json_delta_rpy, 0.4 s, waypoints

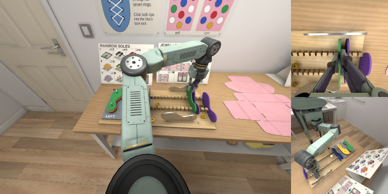R 725 -258 99, 0 0 -100, -1 -100 0, 5. Base. Head 3 45. Camera 238 4 496, 71 4 -71, 5 -100 0

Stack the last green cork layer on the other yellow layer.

{"arm": {"position": {"x": -0.5, "y": 2.5, "z": 80.2}, "rotation": {"roll": 0.1, "pitch": 0.0, "yaw": 0.0}, "grip": 0.00}, "base": {"forward": -0.1, "left": 0.2, "turn_left": 0.0}}
